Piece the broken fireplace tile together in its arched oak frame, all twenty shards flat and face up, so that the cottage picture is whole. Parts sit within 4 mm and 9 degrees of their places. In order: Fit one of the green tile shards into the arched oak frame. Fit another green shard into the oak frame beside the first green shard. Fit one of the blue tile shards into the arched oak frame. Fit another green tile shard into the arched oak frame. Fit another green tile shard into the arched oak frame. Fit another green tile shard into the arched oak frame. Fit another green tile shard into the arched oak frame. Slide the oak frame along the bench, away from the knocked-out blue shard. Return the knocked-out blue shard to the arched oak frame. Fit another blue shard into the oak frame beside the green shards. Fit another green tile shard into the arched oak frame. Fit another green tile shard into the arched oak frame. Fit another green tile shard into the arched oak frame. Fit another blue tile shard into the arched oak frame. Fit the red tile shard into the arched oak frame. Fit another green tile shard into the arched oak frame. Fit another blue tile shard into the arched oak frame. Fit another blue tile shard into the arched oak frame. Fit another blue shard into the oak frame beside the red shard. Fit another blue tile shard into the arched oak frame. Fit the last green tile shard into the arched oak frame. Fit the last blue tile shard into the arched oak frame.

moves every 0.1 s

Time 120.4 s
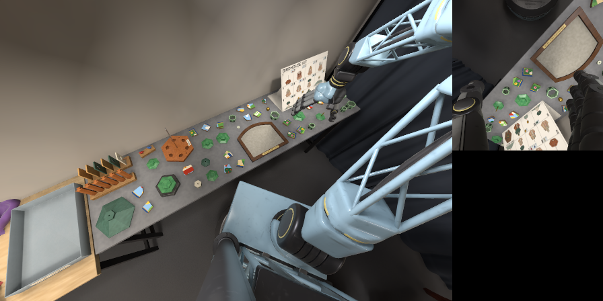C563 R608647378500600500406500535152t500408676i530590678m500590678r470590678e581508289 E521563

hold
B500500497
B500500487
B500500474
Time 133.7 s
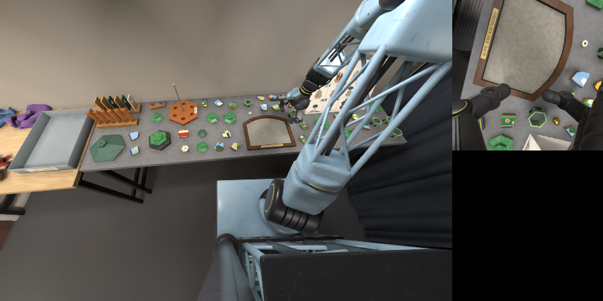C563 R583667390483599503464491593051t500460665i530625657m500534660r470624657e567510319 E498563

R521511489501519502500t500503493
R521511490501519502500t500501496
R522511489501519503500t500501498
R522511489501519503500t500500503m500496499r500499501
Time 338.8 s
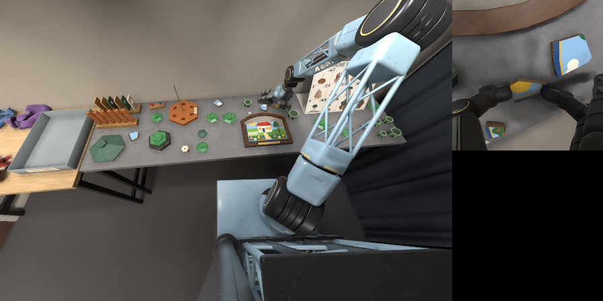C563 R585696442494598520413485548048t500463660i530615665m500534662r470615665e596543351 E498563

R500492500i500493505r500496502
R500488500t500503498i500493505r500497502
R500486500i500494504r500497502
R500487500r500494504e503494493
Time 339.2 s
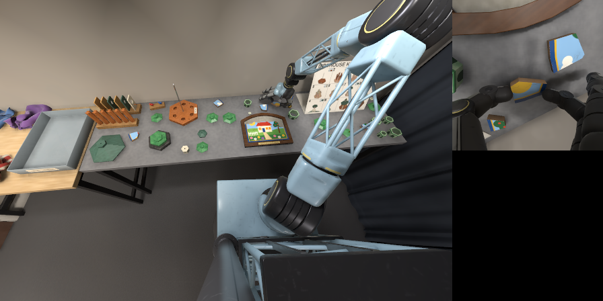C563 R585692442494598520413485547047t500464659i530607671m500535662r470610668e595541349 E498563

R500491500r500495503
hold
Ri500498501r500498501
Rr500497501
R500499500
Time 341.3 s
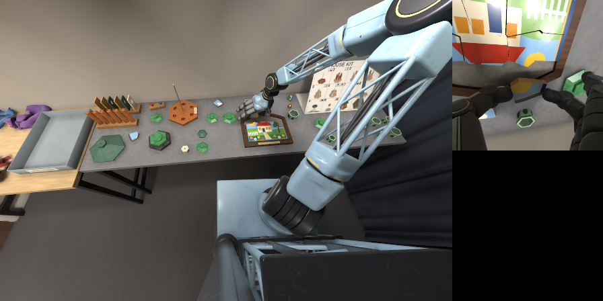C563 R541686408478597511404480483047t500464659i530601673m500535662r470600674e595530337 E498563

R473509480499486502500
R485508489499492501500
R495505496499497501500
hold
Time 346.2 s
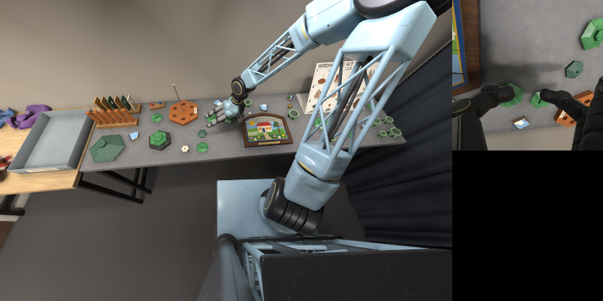C563 R497677390475597508406478474044t500465659i530622659m500533661r470623658e571521336 E498563

R441495483i500503497
R442495484
R442497485i500502498
R440497486500499500500i500504497
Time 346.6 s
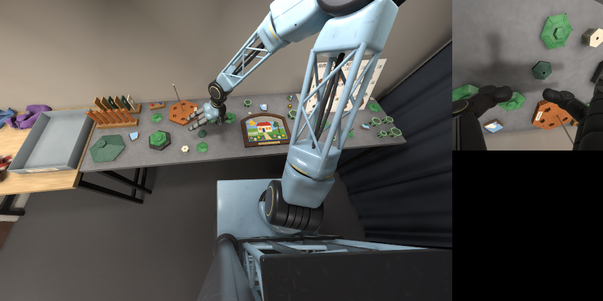C563 R473676384475597508406478474050t500463659i530622659m500535662r470624657e554520338 E498563

R436498487500496500500
R433499487500489499500i500502498
R432501489499479498500
R431501491499471497500
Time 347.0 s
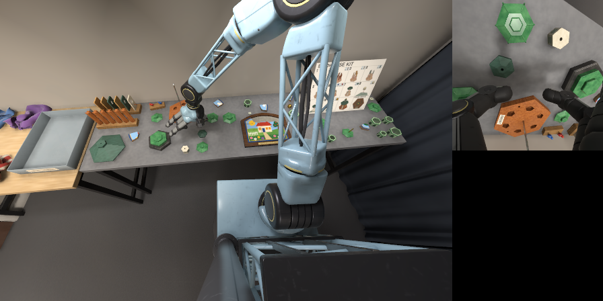C563 R446676379477597502413480455050t500463659i530625656m500535662r470624657e538524343 E498563

R431502493500466496500
R431504493500465496500
R430505494501465497500
R430506496501465497500
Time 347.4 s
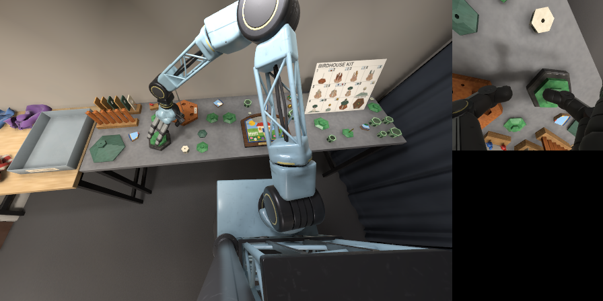C563 R417677376485599492445485418050t500463659i530625657m500535662r470624657e523541357 E498563

R429507497502465497500
R429509498503466497500
R429510499504466497500
R430510499504466498500
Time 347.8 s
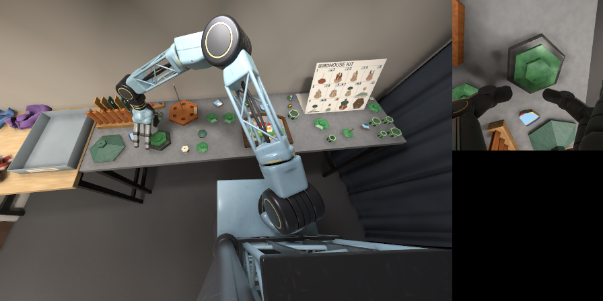C563 R389681375495599490490490401050t500463659i530625657m500535662r470624657e500562364 E498563

R432510500504467498500
R436510502505468499500
R442511503505469499500
R451512503505471500500
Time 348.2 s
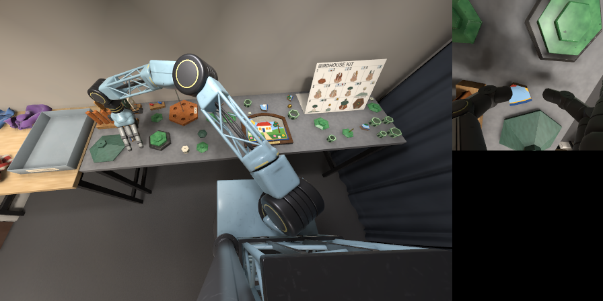C563 R364685375502600493535493407050t500463659i530625657m500535662r470624657e475583358 E498563

R468512503504479501500e471530487
R483510502504488501500
R495505502503495501500
R498501500
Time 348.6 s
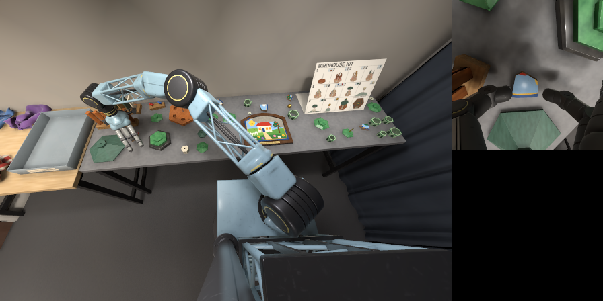C563 R357689376502600497550496414050t500463659i530625657m500535662r470624657e466592354 E498563

hold
hold
R501506501
R502513501
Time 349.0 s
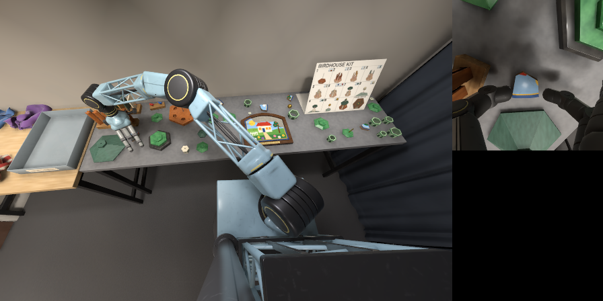C563 R357690376502600498550497413050t500463659i530625657m500535662r470624657e466592354 E498563

R502516501
R501514500
R501510500
R501507500
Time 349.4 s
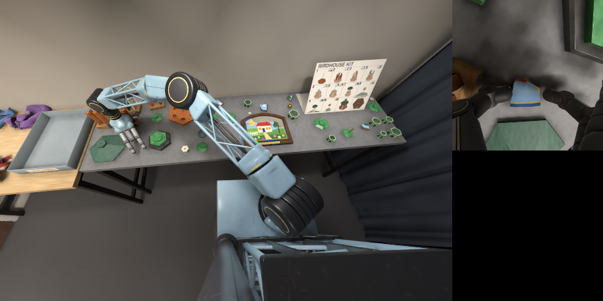C563 R358696376502600498550497413050t500463659i530625657m500535662r470624657e465595355 E498563

R500503500
R500501500
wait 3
Rt500502499m500498499
Rt500505499m500495499
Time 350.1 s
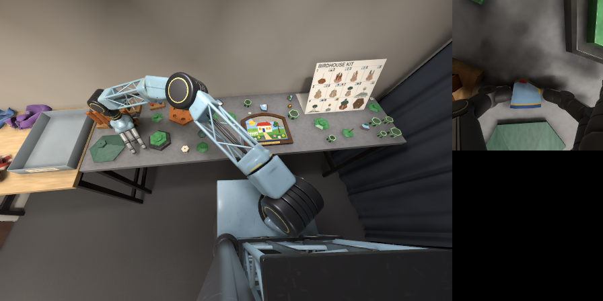C563 R358696376502600498550497413049t500463659i530625657m500535661r470624657e465595355 E498563

Rt500508499m500491499
Rt500506500m500494500
Rt500500498i500498502m500499498r500498502
Rt500501498i500493506m500497497r500494505
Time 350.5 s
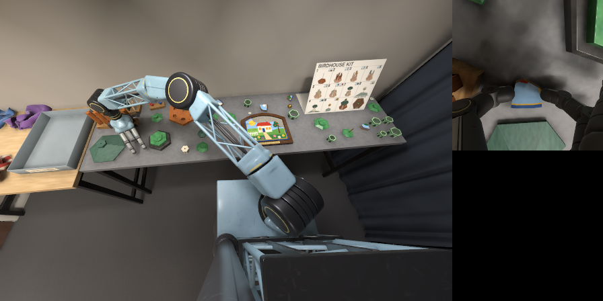C563 R358696376502600498550497413041t500467659i530625657m500531661r470624657e465595355 E498563

R501501500500499500500r500493506
R500498500t500505499i500492506m500494499r500492506
R500495500i500492506m500493499r500492506
R500491500t500506499i500492506r500492506
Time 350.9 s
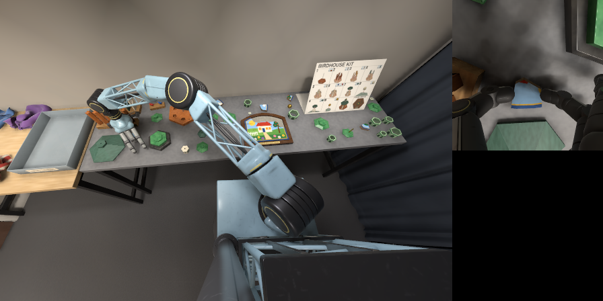C563 R358696376502600498551497414041t500467658i530615664m500531660r470615664e465595355 E498563

R501488500i500492505m500492497r500492505
R501486500i500492505r500492505
R500485500i500492505r500492505
R500490500i500492505r500492505
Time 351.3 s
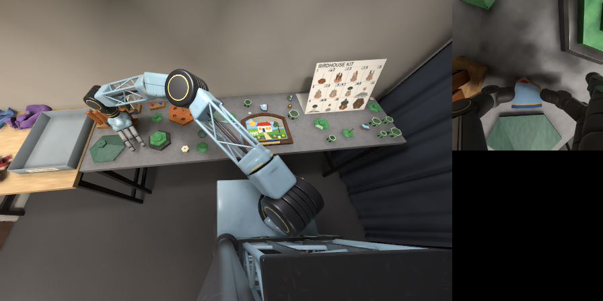C563 R358691376502600498551497414041t500467659i530606671m500531661r470606671e466592354 E498563

Ri500492504r500492504
Rr500493503
hold
Ri500496501r500497502
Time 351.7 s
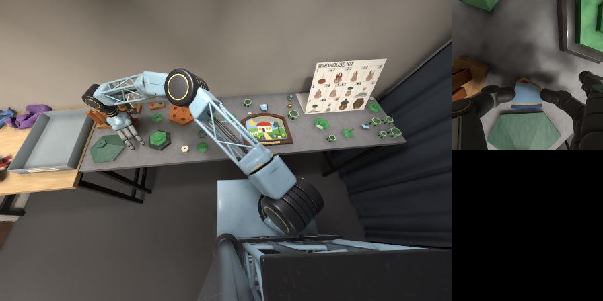C563 R358690376502600498551497414041t500467659i530597675m500531661r470597675e466591354 E498563

R500496500
R500493500
R500490500
R501488500500501500500
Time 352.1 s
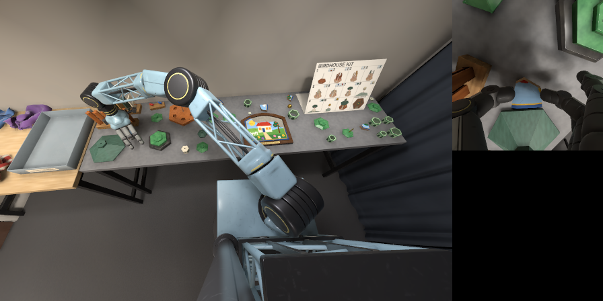C563 R358687376502600498551497414041t500467659i530594676m500531661r470595676e466590354 E498563

R505487501500504500500
R511487501500508500500
R527488504499517500500e526477513
R544489507499526500500e540466518
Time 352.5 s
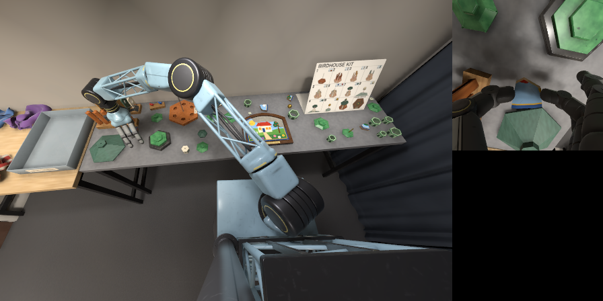C563 R365683377501600497535497406041t500467659i530594676m500531661r470595677e472584356 E498563

R560489510500532500500e552456519
R570489510500535500500e557451515
R574490510499535499500e559451510
R576490511498535499500e557454504
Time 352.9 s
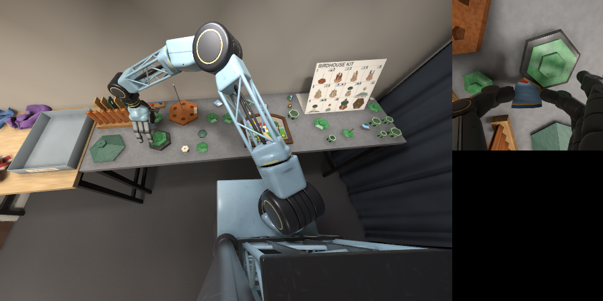C563 R392679381499600498487498401041t500467659i530594676m500531661r470595677e493565362 E498563

R575492511498535499500e554457499
R575493510499535499500e552458493
R575494510499535499500
R575494510499535499500
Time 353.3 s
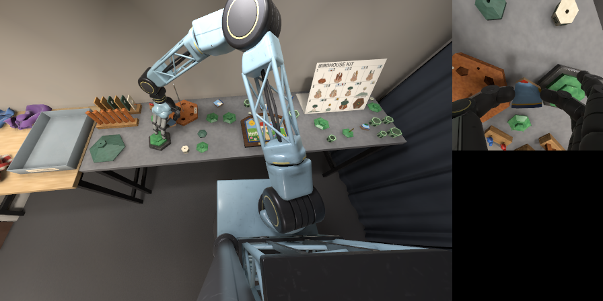C563 R423676386498600498441497419041t500467659i530594676m500531661r470595677e515546359 E498563

R575496511499535499500
R574497511499534500500
R574499511499533500500
R574500511499531499500
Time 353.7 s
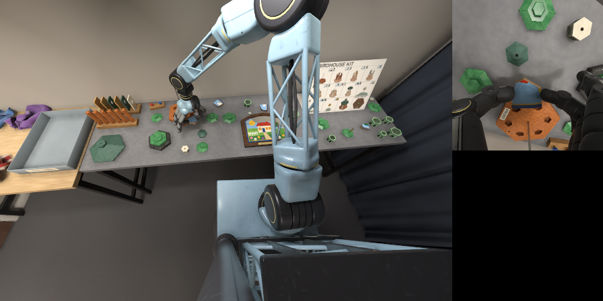C563 R453676390496600498410496456041t500467659i530594676m500531661r470595677e532533351 E498563

R574501510499523499500
R573502510499513499500
R574503511e543490492
R574505511500501500500
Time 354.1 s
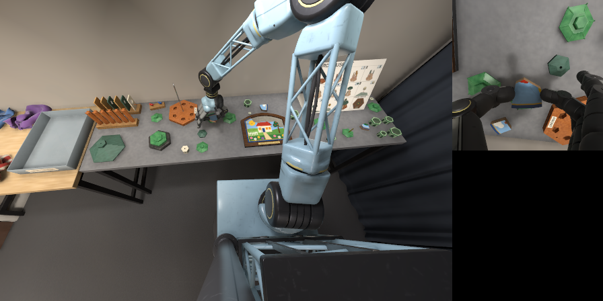C563 R483677395496600498404496472041t500467659i530594676m500531661r470595677e547526346 E498563

R574506510
R574507510500500499500
R573508510
R573509511
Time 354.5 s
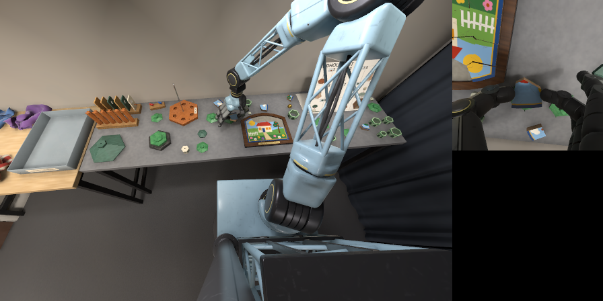C563 R514680399496600498404496472041t500467659i530594676m500531661r470595677e564524342 E498563

R573509510
R571510510
R564511509
R554511508
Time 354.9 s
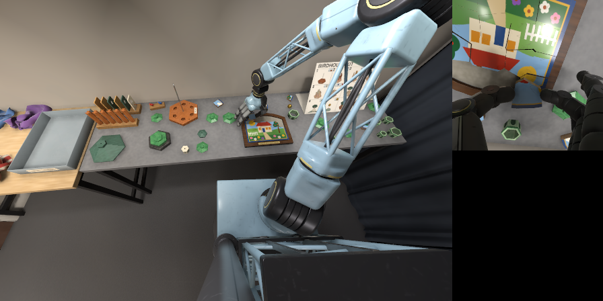C563 R541684403496600498404496472041t500467659i530594676m500531661r470595677e579526340 E498563

R535511505
R518510503
R506507501
hold
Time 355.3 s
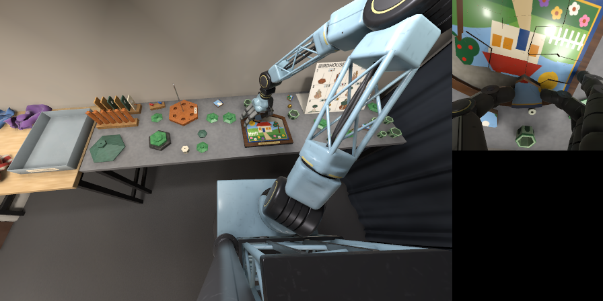C563 R549688404497600498404496472041t500467659i530594676m500531661r470595677e585529341 E498563

hold
hold
hold
hold
R500502501t500504498m500493498
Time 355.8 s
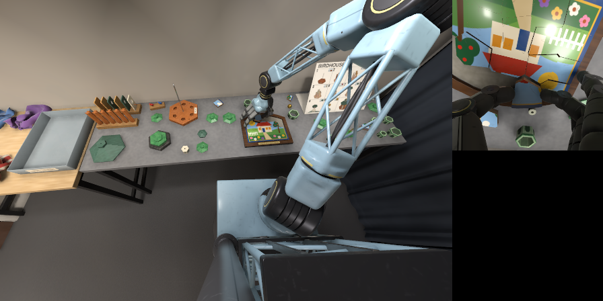C563 R549688404497600498404497472041t500467659i530594676m500531661r470595677e584529341 E498563

R500504501500501500500i500502500m500494498r500501499
R500506501i500504499r500503498
R499506500i500505498r500505497
R499505499t500503498i500505498m500495498r500506497
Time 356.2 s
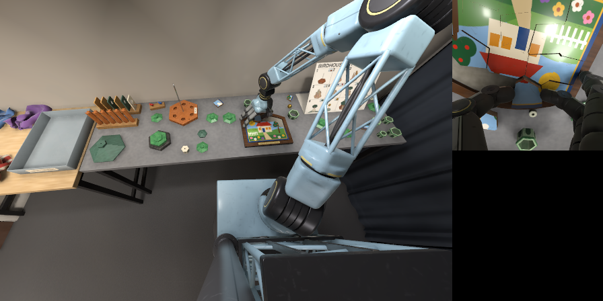C563 R548690405497600498404496473041t500467659i530598675m500531661r470598674e584530343 E498563

R500504498i500505497r500505497
R501504498i500505497r500505498
R501504499r500504498e503503502
R500503500i500503498e503503502
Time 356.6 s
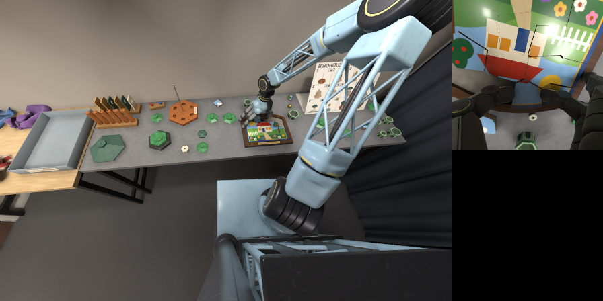C563 R549692404497600498404496473041t500467658i530604672m500531661r470604672e585531344 E498563

hold
Rt500503499i500502499r500502499
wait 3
R499500501t500502499m500496499
Rt500501500m500499500
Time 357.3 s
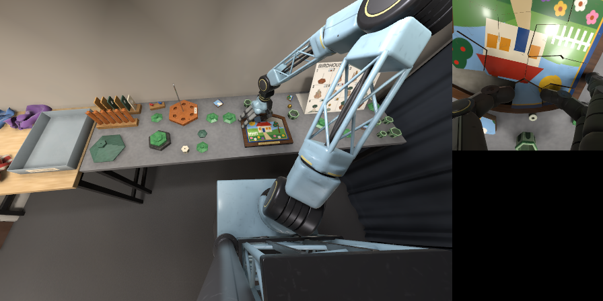C563 R548692404497600498404497473041t500467658i530606670m500531661r470607670e585531344 E498563

Rt500499500m500501500
hold
Rt500498500m500502500
Rt500497500i500509494m500503500r500508494
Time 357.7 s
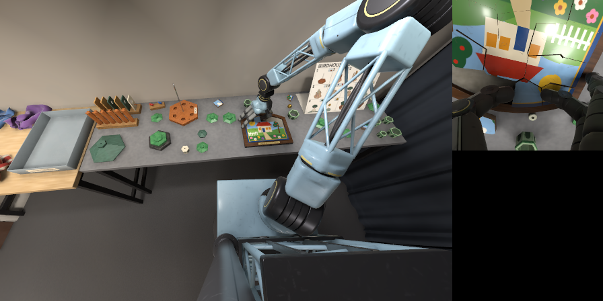C563 R548692405497600498404497473043t500466658i530606670m500532661r470607670e585531344 E498563

Ri500513491r500513491
Ri500513491r500514490
R500499500i500510492m500500499r500510492
R500497500i500506495r500505495
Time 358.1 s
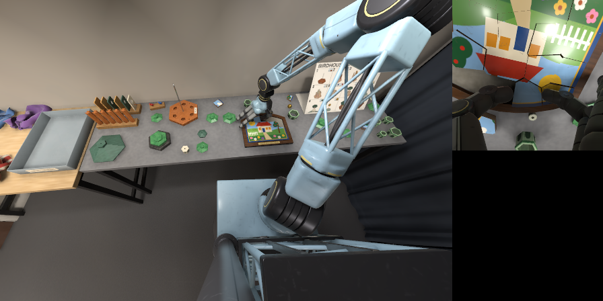C563 R548692404497600498404497473047t500464658i530621660m500534660r470622660e585531344 E498563

R500494500i500504497r500503497
R500490499
R499487500t500498502i500501499m500503502
R495488502500499500500m500504504
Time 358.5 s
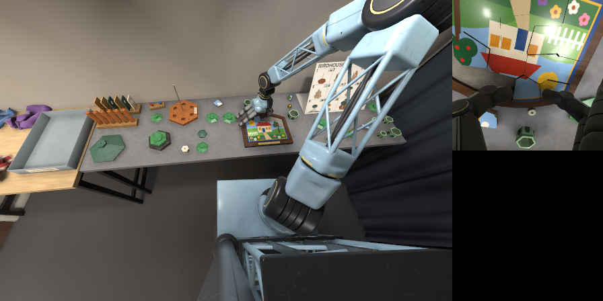C563 R548688405497600498404497473049t500463659i530624658m500535661r470624657e585529342 E498563

R490491507501498501500t500498502
R475493517502495502500i500503497
R460495526502493504500m500500501
R445497534502492504500
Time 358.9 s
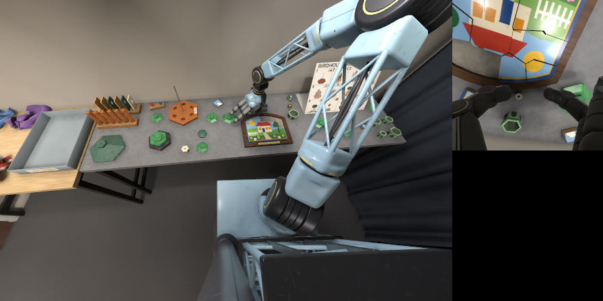C563 R536685412493600500406494466053t500462661i530622660m500538664r470624657e583531344 E498563

R440499538503492504500
R436499540503492505500t500499501
R437501540503492505500i500504496
R438504540503492505500
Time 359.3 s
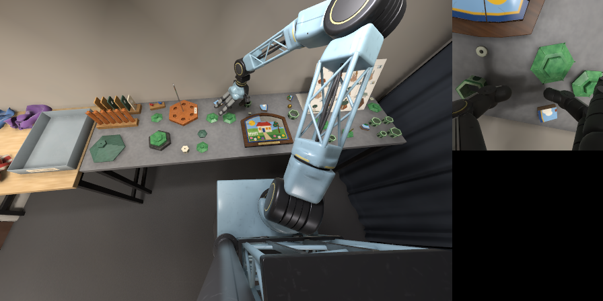C563 R510685428487599502411490455053t500461662i530622659m500537664r470624657e575540357 E498563

R438505539503492505500
R443506536503492505500
R451507532503493505500
R466508522502495504500
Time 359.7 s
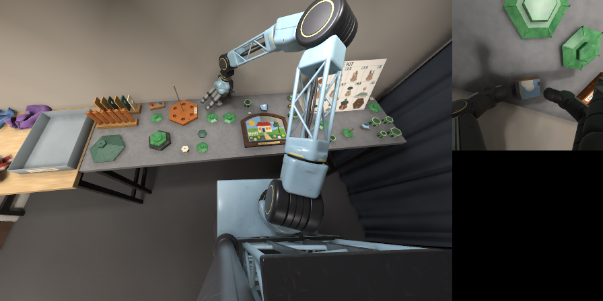C563 R487688442481598503417485445053t500461662i530622660m500537664r470624657e566553369 E498563

R482508512502497503500
R494505505
hold
hold
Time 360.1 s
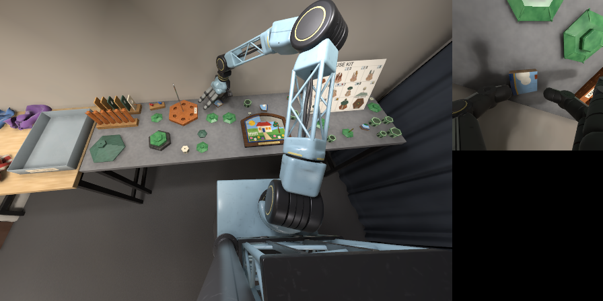C563 R484690444479598503419485444053t500461662i530622660m500537664r470624657e564557372 E498563

hold
R501506499
R501513498
R501517498500499500500
